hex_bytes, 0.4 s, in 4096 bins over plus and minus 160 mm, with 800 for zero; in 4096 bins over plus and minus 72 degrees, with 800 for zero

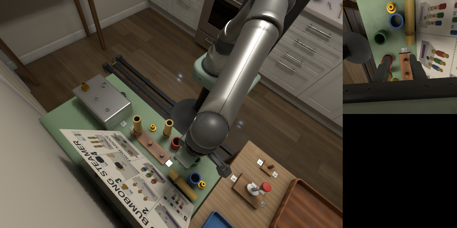R 112 541 146, -1 100 0, -70 0 -71, 39. Camera 713, 10 87 49, 99 -11 0

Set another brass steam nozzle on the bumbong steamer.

C6177BB597FE8035A9A5C
